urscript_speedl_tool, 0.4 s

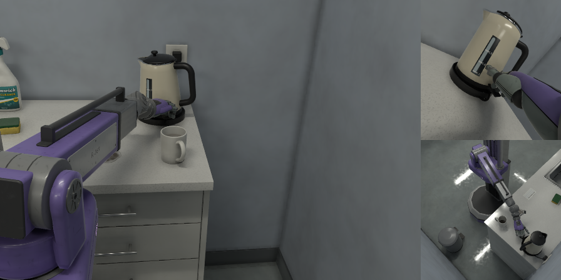R -141 638 1364, 9 91 41, 42 -41 81, 0, tips 64 96 80, 23 88 109, 5 93 116, -14 87 111, -33 76 96. Camera 1585, 3 45 89, 100 -6 0

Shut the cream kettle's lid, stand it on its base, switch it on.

speedl(in_tool([-0.002, -0.009, 0.019, 0.00, 0.00, 0.00]), a=5)
rq_move(255)
set_thumb([0.000, 0.000, 0.000])
set_index([0.000, 0.000, 0.000])
set_middle([0.000, 0.000, 0.000])
set_ring([0.000, 0.000, 0.000])
set_little([0.000, 0.000, 0.000])
